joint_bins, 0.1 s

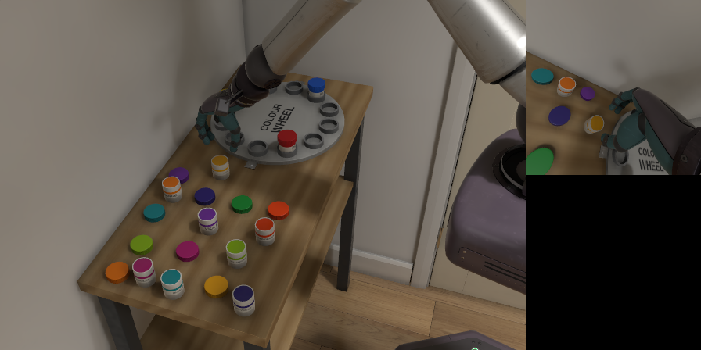R joints -5 49 -2 93 -54 1 58, 653 45 81, 0 0 -100, 100 0 0, 48, tips 15 15 124, 24 78 125, 7 78 125, -10 40 66, -21 39 60. Torso joints 702. Base. Camera 11 785 848, 44 -60 -66, -83 -56 -4

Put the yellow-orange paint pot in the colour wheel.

124 130 124 128 130 126 129 128 128 128 128 128 128 128 128 128 128 128 128 128 128 128 128 128 128 128 128
